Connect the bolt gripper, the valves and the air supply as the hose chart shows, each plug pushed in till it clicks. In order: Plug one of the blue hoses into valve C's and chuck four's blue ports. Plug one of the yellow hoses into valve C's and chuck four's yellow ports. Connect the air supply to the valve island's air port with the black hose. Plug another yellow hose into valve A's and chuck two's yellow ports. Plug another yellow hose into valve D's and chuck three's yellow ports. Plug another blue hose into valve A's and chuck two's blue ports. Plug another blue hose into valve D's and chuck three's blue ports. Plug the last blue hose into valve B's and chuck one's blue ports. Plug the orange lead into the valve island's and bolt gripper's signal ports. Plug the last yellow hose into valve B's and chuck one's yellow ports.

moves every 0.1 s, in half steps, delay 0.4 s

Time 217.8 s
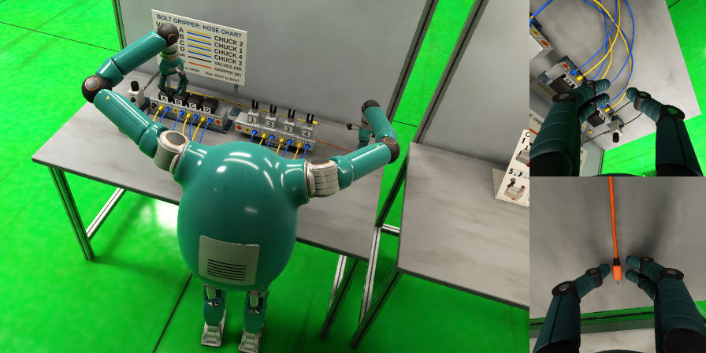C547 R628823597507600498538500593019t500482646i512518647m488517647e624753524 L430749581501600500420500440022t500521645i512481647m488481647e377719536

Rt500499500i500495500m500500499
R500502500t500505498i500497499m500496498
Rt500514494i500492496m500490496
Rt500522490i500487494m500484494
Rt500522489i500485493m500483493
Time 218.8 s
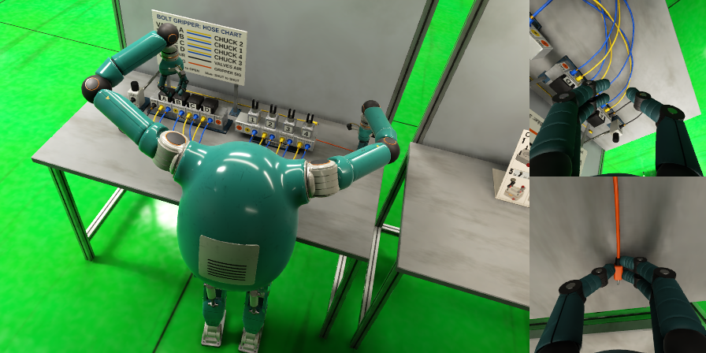C547 R628823597507600498538500593006t500489645i512511646m488512647e624753524 L430749581501600499420500440022t500521645i512481647m488481647e377719536

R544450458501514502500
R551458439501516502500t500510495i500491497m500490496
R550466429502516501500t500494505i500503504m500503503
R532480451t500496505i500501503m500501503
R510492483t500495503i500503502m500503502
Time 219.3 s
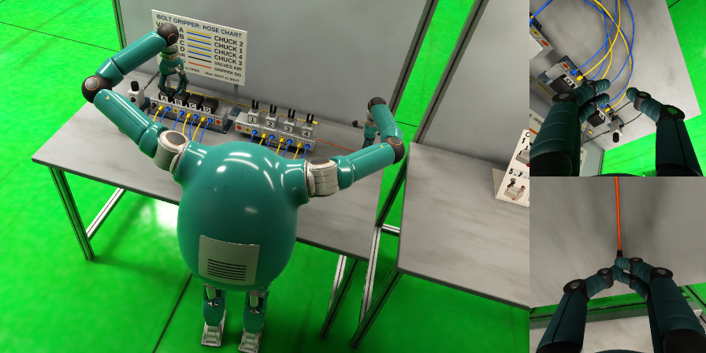C547 R634814592506600498544500590000t500499641i512504643m488504644e628748518 L430749581501600500420500440022t500521645i512481647m488481647e377719536

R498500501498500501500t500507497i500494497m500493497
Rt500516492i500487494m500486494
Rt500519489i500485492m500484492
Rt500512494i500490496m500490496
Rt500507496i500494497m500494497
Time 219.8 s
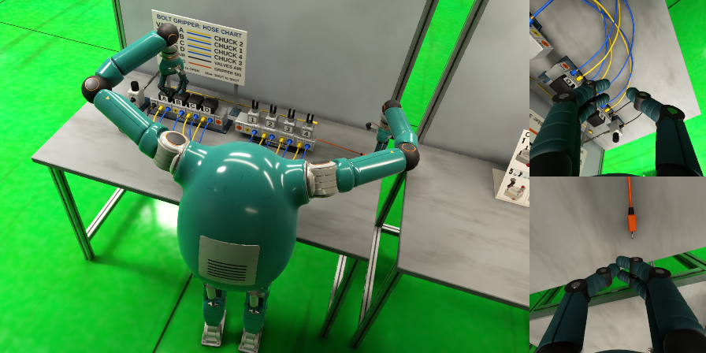C547 R641809582505600498550499586000t500494645i512506646m488506647e634744508 L430749581501600500420500440022t500521645i512481647m488481647e377719536

R500498500t500494499i500505500m500505499
Rt500484501i500514501m500515501
R500496500t500482502i500516502m500516502
R494486508t500487502
R489470520501498502500
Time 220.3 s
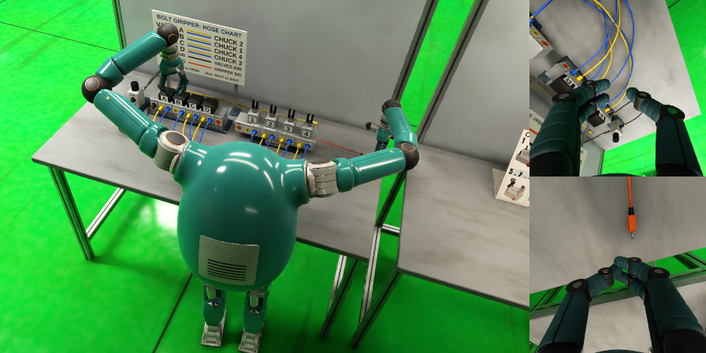C547 R641809582505600498550499586000t500497644i512503645m488503646e634744508 L430749581501600500420500440022t500521645i512481647m488481647e377719536

R478468540501492504500i500502500m500502500
R467476560502488508500
R470496555502490508500
R482516537503492503500
R494520516502496501500
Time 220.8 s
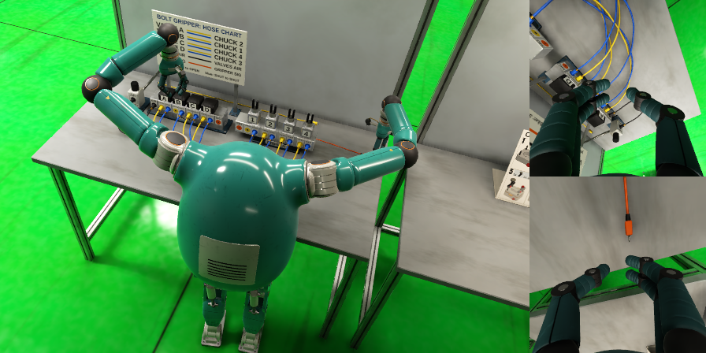C547 R639804586504600498548499588022t500480645i512519647m488519647e632743512 L430749581501600500420500440022t500521645i512481647m488481647e377719536

hold
R500502500
hold
hold
hold
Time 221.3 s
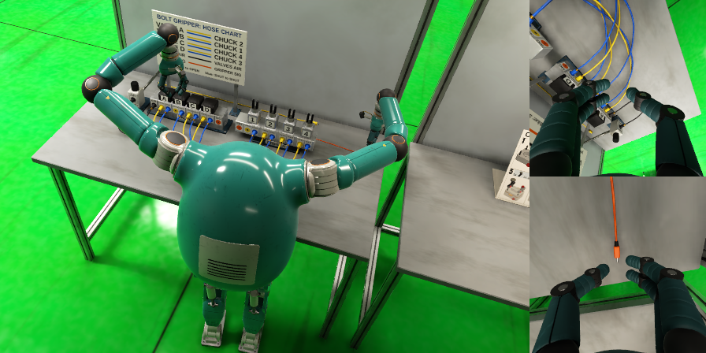C547 R634806595500600500543500590023t500479645i512519647m488519647e628746520 L430749581501600499420500440022t500521645i512481647m488481647e377719536

R494520502497500497500
R490540503496500493500
R489556505495500491500
R491556505496502493500
R492550502 L500500500
R498540501499500498500
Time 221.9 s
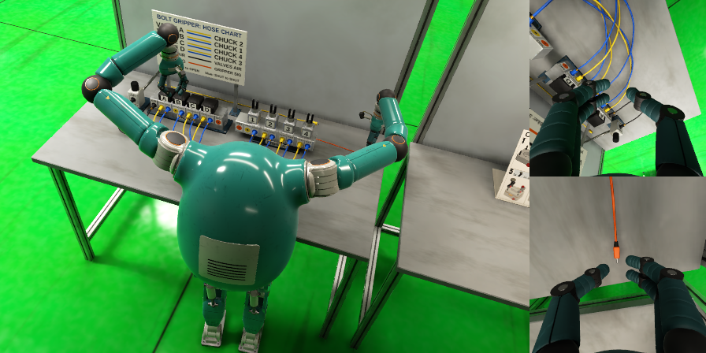C547 R634807595501600500543500590023t500479645i512519647m488519647e627747520 L430749581501600500420500440022t500521645i512481647m488481647e377719536

R500528500
R502518499
hold
R500504500
hold
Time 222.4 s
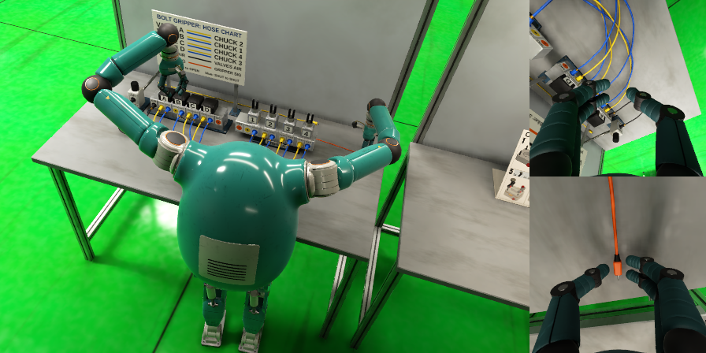C547 R632821596506600497544501590023t500479645i512519647m488519647e624753523 L430749581501600500420500440022t500521645i512481647m488481647e377719536

hold
Rt500504500i500496500m500495500
Ri500495500m500494500
Rt500504500m500494500
R500500500t500504500i500495500m500494499
Rt500504500i500495500m500494499
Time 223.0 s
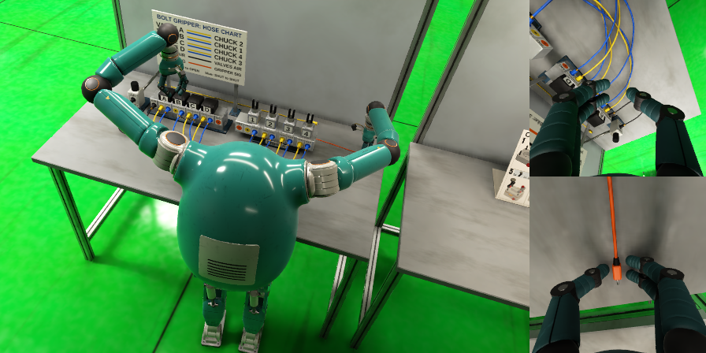C547 R632823596506600497543500590022t500480645i512519646m488519647e624754523 L430749581501600500420500440022t500521645i512481647m488481647e377719536

Rt500504500m500495500
Rt500499500i500495500m500501500
Rt500501500i500499500m500499500
Rt500509496i500495497m500493496
Rt500518492i500490495m500486494
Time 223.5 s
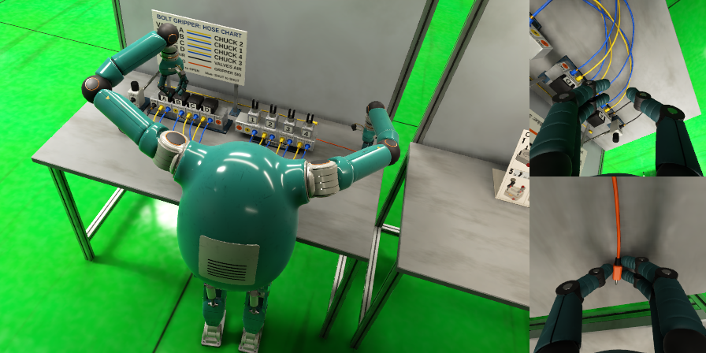C547 R632823596506600497543500590010t500485646i512512646m488512647e624754523 L430749581501600499420500440022t500521645i512481647m488481647e377719536

Rt500522489i500486493m500483492
Rt500520490i500486494
hold
hold
hold
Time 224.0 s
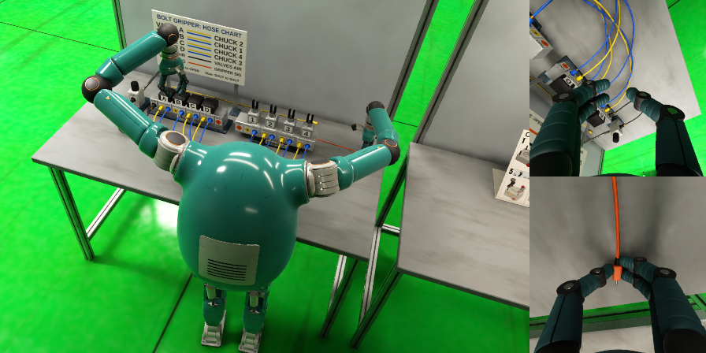C547 R632823596506600497543500590006t500487645i512510646m488511646e624754523 L430749581501600499420500440022t500521645i512481647m488481647e377719536

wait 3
R509484495500502500500
R519466486500504500500
R533452472502508499500
R542450457501512502500e531464458
R547454440501516502500
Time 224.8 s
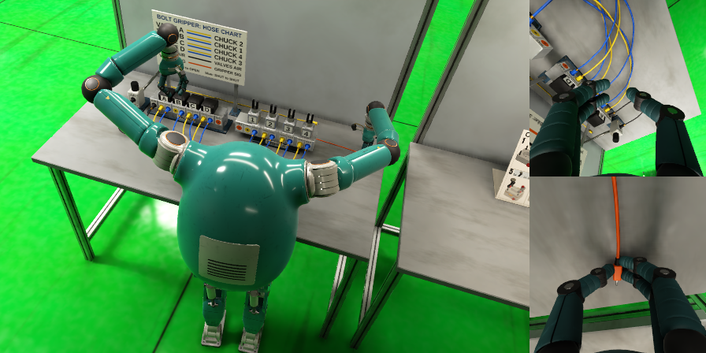C547 R632823595506600497543500590006t500488645i512510646m488511646e624754523 L430749581501600499420500440022t500521645i512481647m488481647e377719536

R543462427501516502500
R533472413501514502500
R523480406501514502500
R509486404501514502500
R495490404501514502500
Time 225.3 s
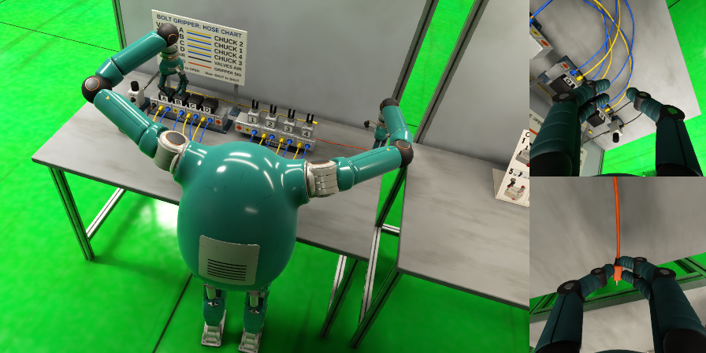C547 R642811585505600497553500585006t500488645i512510646m488511646e631747514 L430749581501600499420500440022t500521645i512481647m488481647e377719536

R481492406501514502500
R469496409501516502500
R456496415501516502500
R445498420501514502500
R435500427501514502500
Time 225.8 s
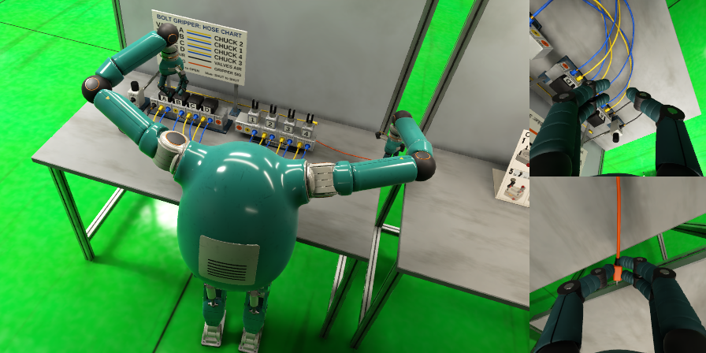C547 R645807559504600498563499578006t500488645i512510646m488511646e640736489 L430749581501600499420500440022t500521645i512481647m488481647e377719536

R427500436501514502500
R420500446501514502500
R416500454501516502500
R419500465501516504500
R429500477501514504500
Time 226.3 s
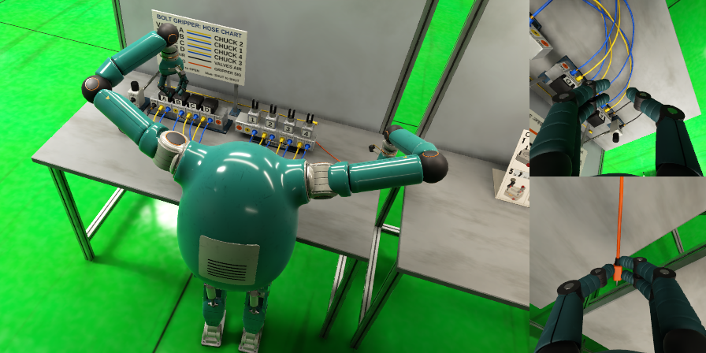C547 R631806537502600499573499568006t500488645i512510646m488511646e637718471 L430749581501600499420500440022t500521645i512481647m488481647e377719536

R444502487501510502500
R461502495500508500500
R480500497
hold
hold
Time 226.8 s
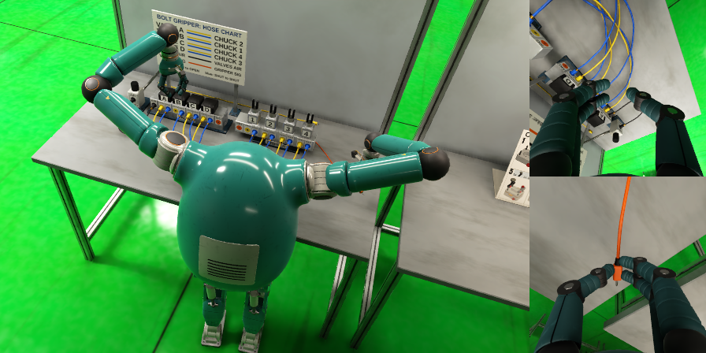C547 R611806527501600500582500558006t500488645i512510646m488511646e634710466 L430749581501600499420500440022t500521645i512481647m488481647e377719536

R500500500
hold
hold
hold
hold
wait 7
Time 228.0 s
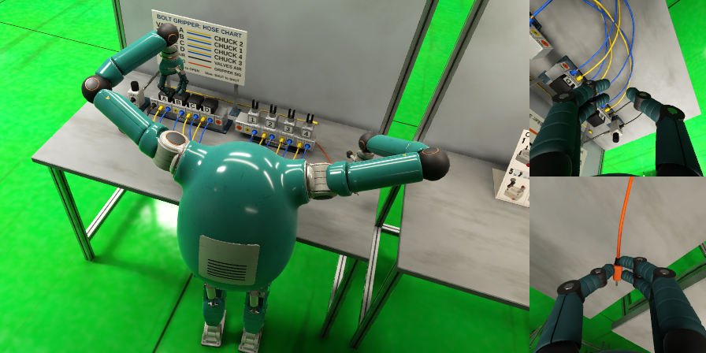C547 R607806526501600500583500555006t500488644i512510646m488511646e634711467 L430749581501600499420500440022t500521645i512481647m488481647e377719536

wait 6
B500500497
B500500489
B499500476
B498500463
B498500452
B498499443
B498499435
B497500428
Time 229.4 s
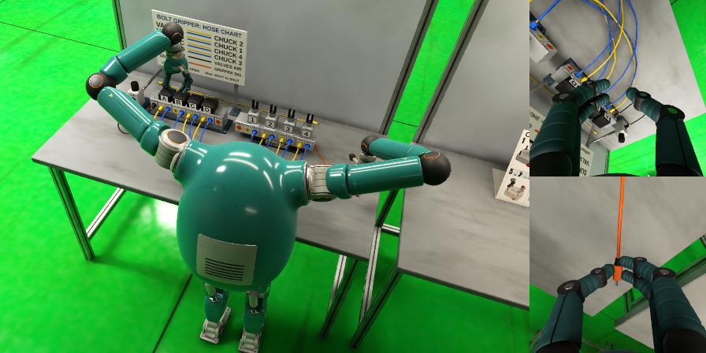C547 R609806521501600500586500551006t500488644i512510646m488511646e634711462 L435749584501600499417500444022t500521645i512481647m488481647e379719540

B497500424
B497500422
B497500423
B497499426
B497499430
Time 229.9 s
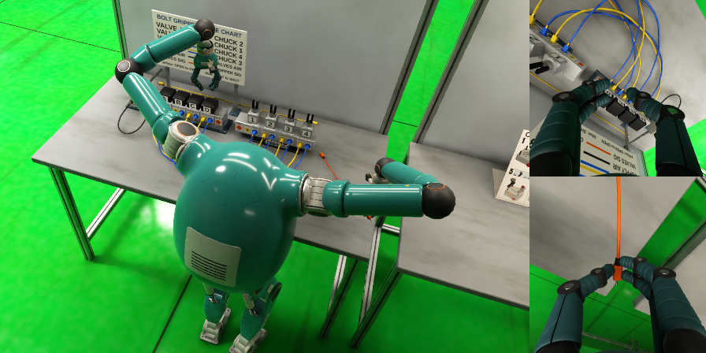C547 R617806493500600500595500530006t500488644i512510646m488511646e628711432 L462749595500600499406500465022t500521645i512481647m488481647e397719564

B498500436
B498500445
B498500456
B499500467
B499500479
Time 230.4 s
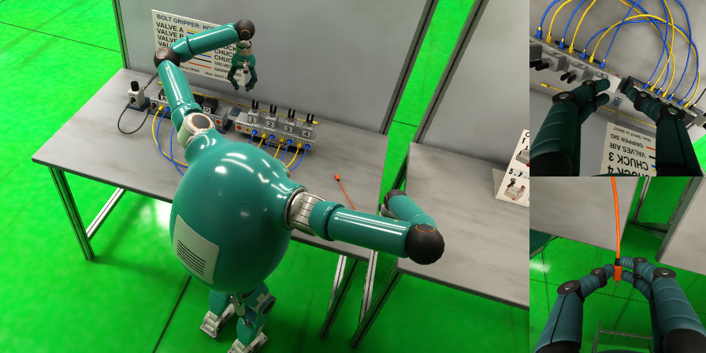C547 R617806458500600500600500503006t500488644i512510646m488511646e610711396 L496749599500600499400500492022t500521645i512481647m488481647e425719587

B500500491
hold
hold
hold
hold
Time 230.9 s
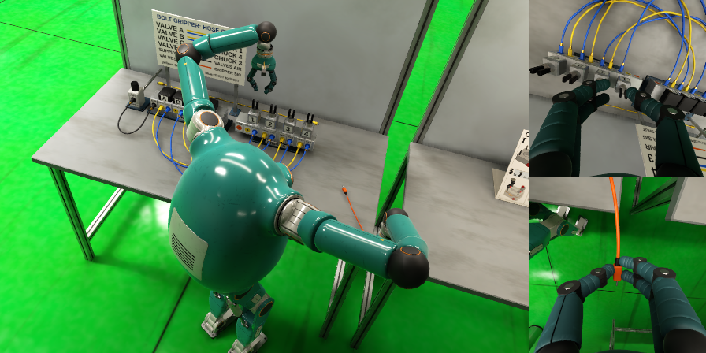C547 R614806442500600500599500489006t500488644i512510646m488511646e597711380 L512749598500600499400500505022t500521645i512481647m488481647e443719596

hold
hold
hold
hold
hold
hold
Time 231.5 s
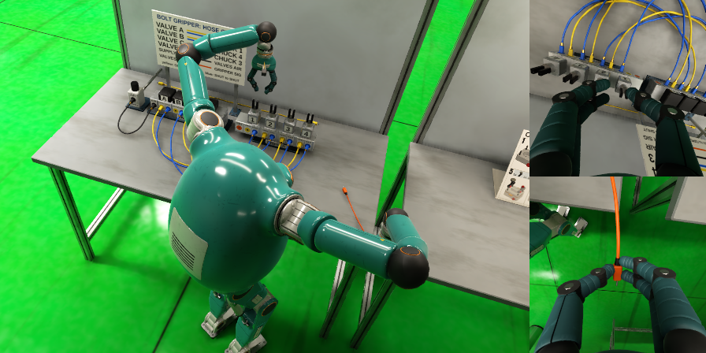C547 R614806443500600500599500490006t500488644i512510646m488511646e597711380 L512749598500600499400500505022t500521645i512481647m488481647e443719597

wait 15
L516508489
L535516477500498500500
L553522466500496500500
L563526459500494500500e557498510
L571532452500494500500e565496508
L577534448500494500500e578506509
L579536448500494500500e583514507
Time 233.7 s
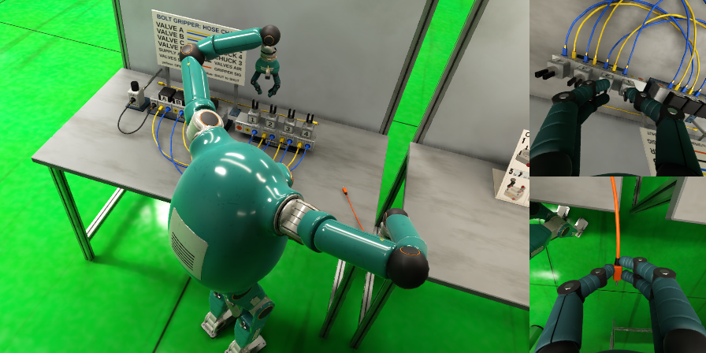C547 R614806443500600499599500489006t500488644i512510646m488511646e597711379 L517751595500600499400500504022t500521645i512481647m488481647e446720598

L579538448500494500500e584516503
L579536450499494498500e582514497
L577538450499494498500
L577540448500494500500
L577540448500494500500
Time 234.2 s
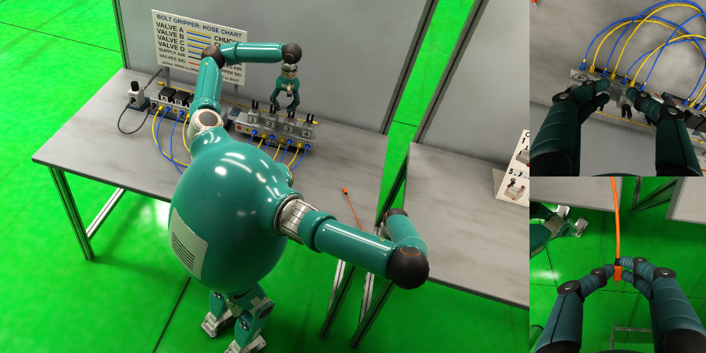C547 R614806443500600499599500489006t500488644i512510646m488511646e597711379 L539761581499600500400499498022t500521645i512481647m488481647e470722601

L579540448499494498500
L577540448499494498500
L575540451502494499500
L575544451502494499500
L575544451499494498500
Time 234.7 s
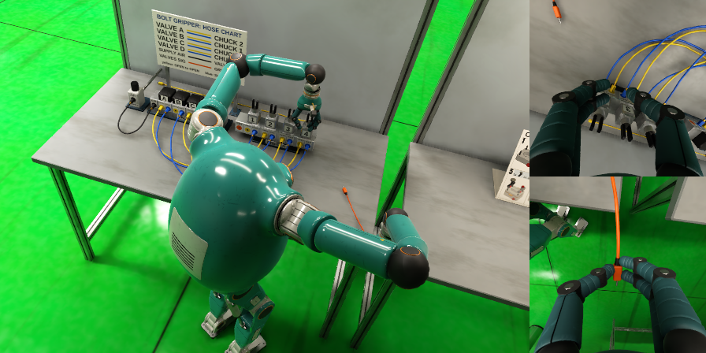C547 R614806443500600499599500490006t500488644i512510646m488511646e597711379 L559771569499600499400499492022t500521645i512481647m488481647e489726598

L575546451499494498500e568518455
L573548452499494498500e566516449
L573550452501494498500
L572552454501494498500
L568556455500494500500
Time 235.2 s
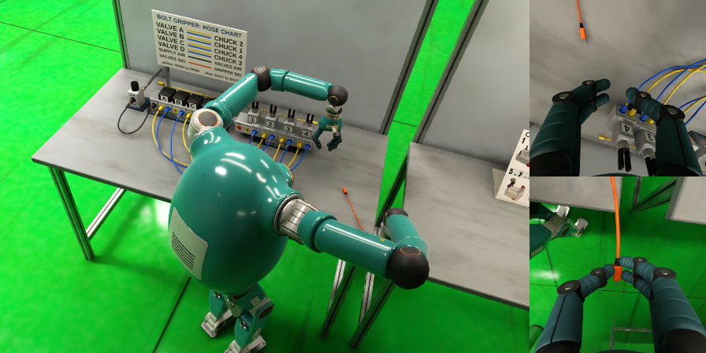C547 R614806443500600499599500489006t500488644i512510646m488511646e597711380 L581784554499600499401499486022t500521645i512481647m488481647e514733586

L556558463500494500500
L545556470501494498500
L528546483501496498500
L514534492499496498500
L505518496
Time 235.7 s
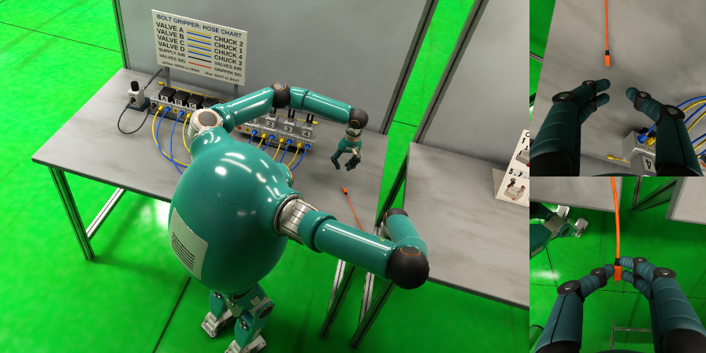C547 R614806443500600499599500490006t500488644i512510646m488511646e597711379 L598796543499600500402499481022t500521645i512481647m488481647e528738573

hold
L500500500
hold
hold
hold
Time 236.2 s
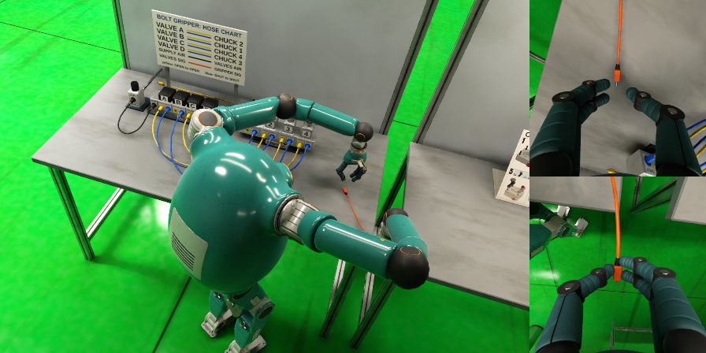C547 R614806443500600500599500490006t500488644i512510646m488511646e597711379 L604806540500600500403500478022t500521645i512481647m488481647e534744565

hold
L503520495504500501500
L504542491509500502500
L504556486509500504500
L505556490509500502500
L502550493
L499540498502500499500
L500526500
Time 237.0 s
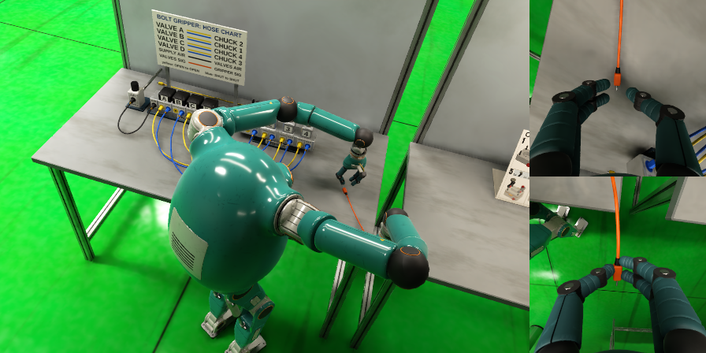C547 R614806443500600500599500490006t500488644i512510646m488511646e597711379 L604813538498600505403500478022t500521645i512481647m488481647e536748562

L500518500
hold
hold
Li500499500
hold
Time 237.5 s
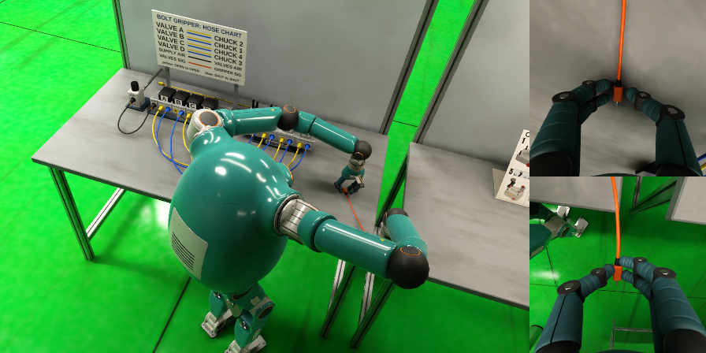C547 R614806443500600500599500490006t500488644i512510646m488511646e597711379 L605822538498600507403500478022t500521645i512481647m488481647e536752559

hold
Lt500496500i500504500m500504500
Lm500505500
Lt500495500i500504500m500505500
Lt500495500i500504500m500505500
Lt500496500i500504500m500505500
Lt500495500i500504500m500505500
Lt500501500i500504500m500500499
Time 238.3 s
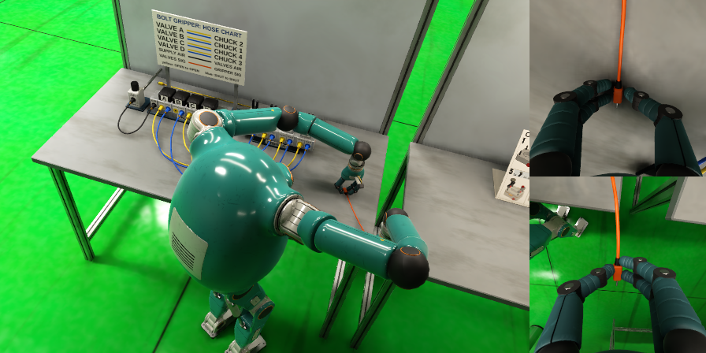C547 R614806443500600500599500490006t500488644i512510646m488511646e597711379 L605823538498600507403500478015t500517645i512484646m488485647e536753559

Lt500499500i500499500m500502499
Lt500492496i500505498m500508497
Lt500483493i500510496m500514495
Lt500478489i500515493m500517492
Lt500480490
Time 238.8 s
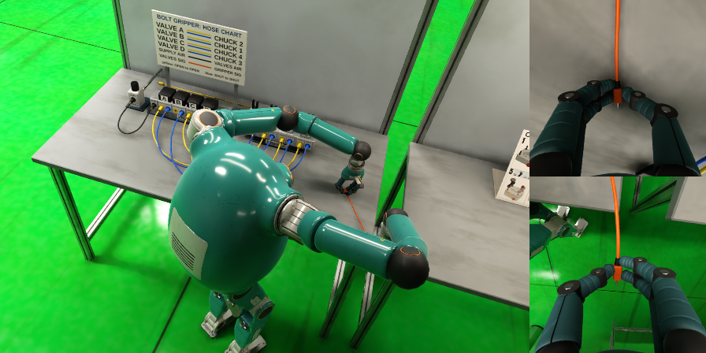C547 R614806443500600500599500490006t500488644i512510646m488511646e597711379 L605823538498600507403500478010t500515646i512488647m488487647e536753559

Lm500517493
hold
hold
L500502500
hold
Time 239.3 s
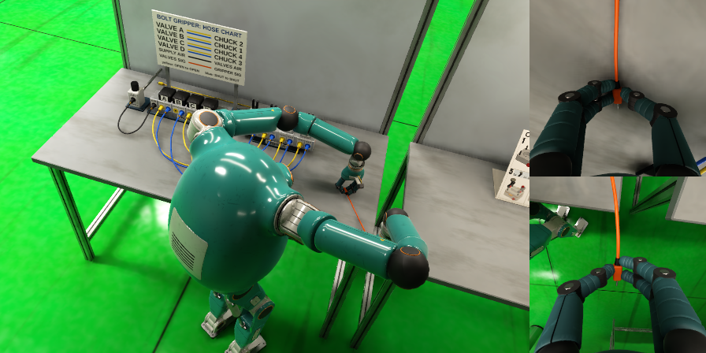C547 R614806443500600500599500490006t500488644i512510646m488511646e597711379 L605823538498600507403500478006t500512645i512489646m488488646e536753559

hold
hold
hold
hold
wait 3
R500488500500496500500 L500494500500502500500
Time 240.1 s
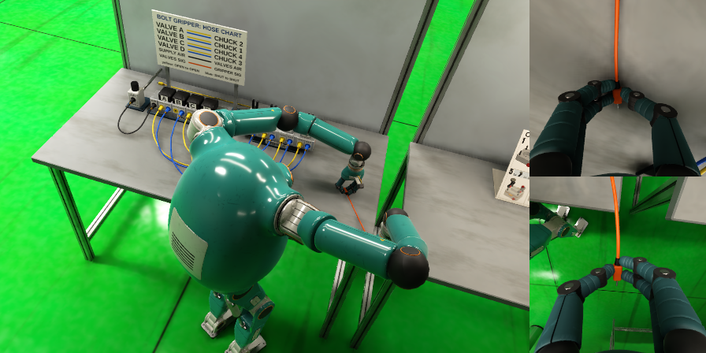C547 R614806443500600500599500490006t500488644i512510646m488511646e597711379 L605823538498600507403500478006t500512645i512489646m488488647e536753559

R499472502502490499500 L500484500500506500500
R496460509503478497500 L500474500500510500500
R495454518505468496500 L500468500500514500500
R492456529507464496500 L498464501500518500500
R489458541507462496500 L499462502500518500500
R487466548505462496500 L499462502500518500500
R487474554505464496500 L496462501500518500500
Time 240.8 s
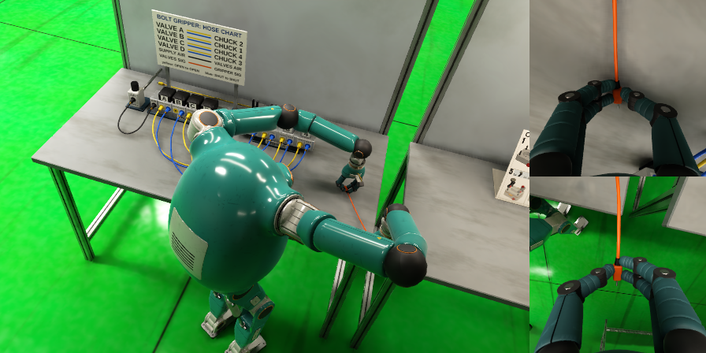C547 R613800444502600501600498501006t500488644i512510646m488511646e594708379 L605819537499600507401500483006t500512645i512489646m488488647e536751560

R485480556507464496500 L495460504500516500500
R486482558507464496500 L495462504500516500500
R486486558507464496500 L493462504500518500500
R484490559505462496500 L492464507500518500500
R484492559505462496500 L492464507498518499500
